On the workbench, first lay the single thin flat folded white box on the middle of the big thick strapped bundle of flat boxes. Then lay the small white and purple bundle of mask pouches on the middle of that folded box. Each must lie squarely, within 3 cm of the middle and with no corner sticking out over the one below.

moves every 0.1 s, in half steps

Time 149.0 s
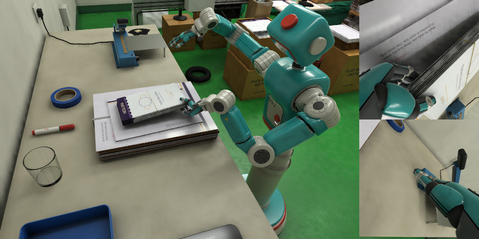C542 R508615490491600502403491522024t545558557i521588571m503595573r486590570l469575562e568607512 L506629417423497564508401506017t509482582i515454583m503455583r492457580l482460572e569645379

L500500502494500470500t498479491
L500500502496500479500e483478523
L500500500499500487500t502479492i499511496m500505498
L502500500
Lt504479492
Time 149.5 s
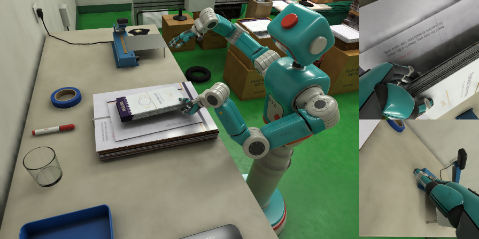C542 R508615490492600502403491522024t545558557i521588571m503595573r486590570l469575562e568607512 L505630417424513564491401509017t506482581i515456583m504454583r492454580l482460572e566641384

hold
Lt505479492i499511497m499506498
hold
Lt506479492
R505496497
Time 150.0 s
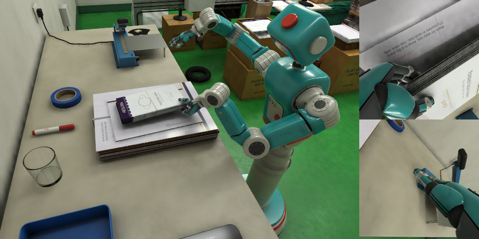C542 R508615490492600502403491522024t545558557i521588571m503595573r486590570l469575562e568607512 L505630417424512564491401508017t508482581i515455583m503454583r492455580l482460572e566641383

hold
hold
Li499513496
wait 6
Lt504481493
hold
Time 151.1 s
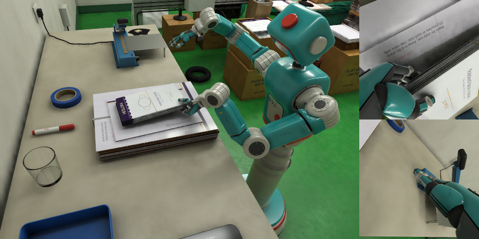C542 R508615490492600502403491522024t545558557i521588571m503595573r486590570l469575562e568607512 L505630417424512564491401508017t510481582i515454583m503454583r492455580l482460572e566641383

hold
hold
hold
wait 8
Li498514496m501507498r500507498
hold
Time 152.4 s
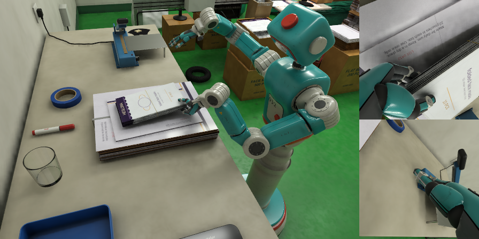C542 R508615490492600502403491522024t545558557i521588571m503595573r486590570l469575562e568607512 L505630417424512564491401508017t510481582i514454583m503455583r492456580l482460572e566641383

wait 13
Lt501481493m499507497r501507497
hold
hold
hold
hold
hold
hold
hold
hold
hold
hold
hold
hold
Lt501482494i501514495m501507497r500506498
hold
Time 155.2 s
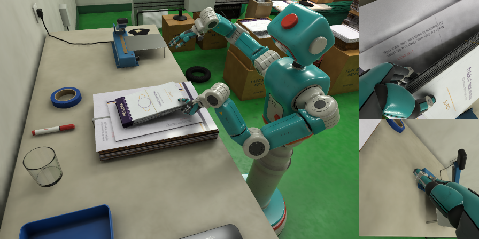C542 R508615490492600502403491522024t545558557i521588571m503595573r486590570l469575562e568607512 L505630417424512564491401508017t510482582i514455583m503455583r492457580l482460572e566641383

hold
Li499512496
hold
Lt502480493m500506497r500506497
hold
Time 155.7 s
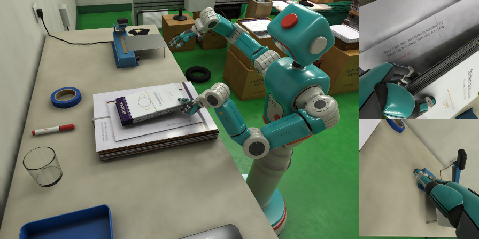C542 R508615490492600502403491522024t545558557i521588571m503595573r486590570l469575562e568607512 L505630417424512564491401508017t509483582i514455583m503456583r492457580l482460572e566641383

hold
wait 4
Lt504480493
hold
hold
hold
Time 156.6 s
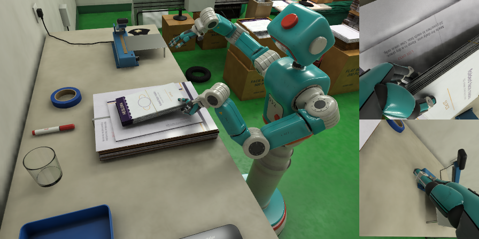C542 R508615490491600502403491522024t545558557i521588571m503595573r486590570l469575562e568607512 L505630417424512564491401508017t510483582i514455583m503456582r492457579l482460572e566641383

hold
hold
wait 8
L505498497495500493500t502488497i500507498m500504499r500503499
L505498497490500488500t500498500i500501500m500501500r500501500
L507498497487500485500t500502500i500498500m500498500r500498500l500498500e487480514
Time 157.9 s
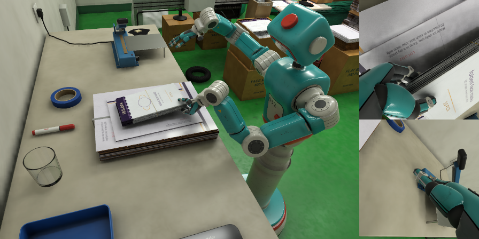C542 R508615490492600502403491522024t545558557i521588571m503595573r486590570l469575562e568607512 L505630417425519563486402513019t510483582i515454583m503455583r491456580l482460572e565640384

L507498495484500480500t500504500i500496500m500496500r500497500l500496500
L507498495480500477500t500508500i500493500m500492500r500493500l499489500
L507498495480500477500t500509500i499491499m500490499r500490500l500488500
L509498496482500478500i499493499m500492499r500490500l500490500
L507498495482500478500t500504500i499495499m500496500l501493500
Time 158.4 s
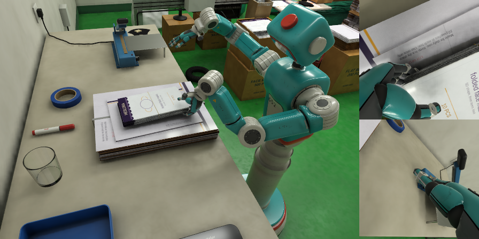C542 R508615490491600502403491522024t545558557i521588571m503595573r486590570l469575562e568607512 L506631416431544557466410529039t510493582i514443582m503444582r491443580l481446572e561632386

L507498497480500477500t500509500i499489499m500492500r500489500l501490498
L504498499480500477500i499489499r501491500
L502498498482500478500t500507500i499491499m500494500e489452512
L502498498482500480500i500499500r501500500l500497499e490446508
R503498497 L505498497482500480500i501504501m499500500r500502500
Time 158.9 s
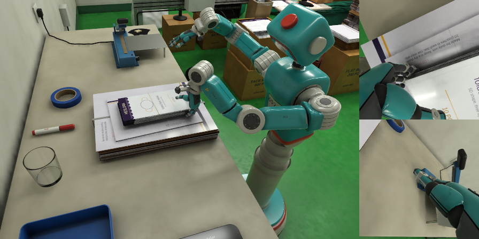C542 R508615490491600502403491522024t545558557i521588571m503595573r486590570l469575562e568607512 L507631416443567548449425543058t510501582i513432582m503434583r492435580l482437570e558621389

L510496494482502480500i501505501
L519494490487510485500m499502500
L527490479491520492500m500502500
L535482461498524498500r500501500
L543472444505524503500
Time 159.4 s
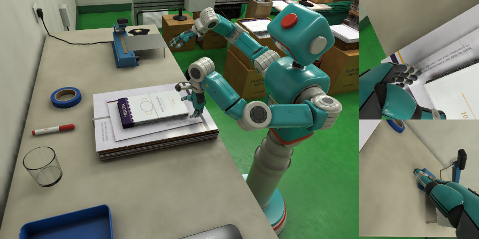C542 R508615490491600502403491522024t545558557i521588571m503595573r486590570l469575562e568607512 L512629410455575549450434556055t510502582i514436582m502436583r492436580l482436570e558613383

L547462426510520508500e526482397
L549456416514518511500e539478396
L548452410516516510500e549474404
L545454414514514509500e555470418
L536462430512512509500e548476439
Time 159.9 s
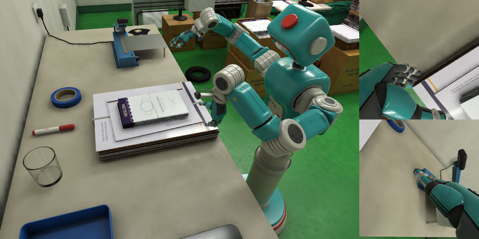C542 R508615489491600502403491522024t545558557i521588571m503595573r486590570l469575562e568607512 L524617388457564564465423554055t510502582i514436582m502436583r492437580l482436570e570607356

L527472451509510506500e537484463
L516484473e518492483
Le505498497
hold
hold
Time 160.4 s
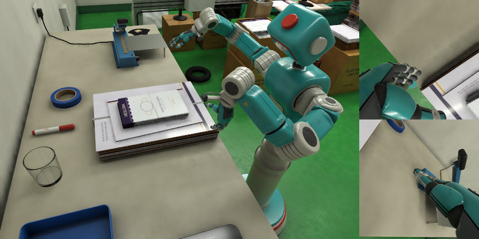C542 R508615490492600502403491522024t545558557i521588571m503595573r486590570l469575562e568607512 L526614384459561567468421553055t510502582i514436582m502436583r492437580l482436570e575605351

hold
hold
hold
hold
hold
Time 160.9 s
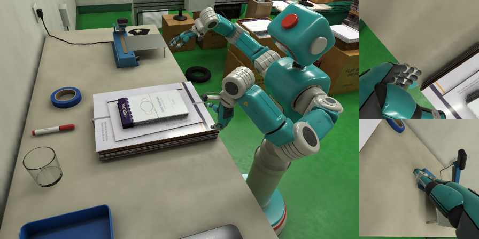C542 R508615490491600502403491522024t545558557i521588571m503595573r486590570l469575562e568607512 L526614384459561567468421553055t510502582i514436582m502436583r492437580l482436570e575605351

hold
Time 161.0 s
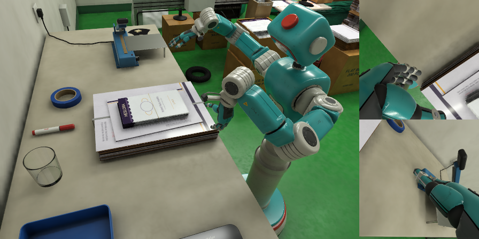C542 R508615490492600502403491522024t545558557i521588571m503595573r486590570l469575562e568607512 L526614384459561567468421553055t510502582i514436582m502436583r492437580l482436570e575605351

hold
hold
hold
hold
hold
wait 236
done
